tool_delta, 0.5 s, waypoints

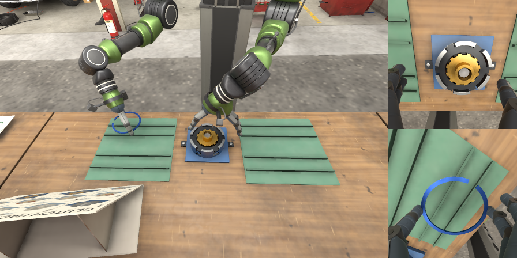R -288 519 457, 0 100 0, -55 0 84, 115, tips 0 -59 146, 12 83 139, -12 63 146. L 53 492 388, -2 100 -4, -99 -2 11, 126, tips 0 84 140, 12 -83 141, -12 -83 141. Base. Camera 588, -3 78 62, 100 4 0

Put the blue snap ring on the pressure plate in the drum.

R370367484500500500485t500508501i500500500m500487502 L469312488503527488500t500500500i500500499m500499500 B500500500
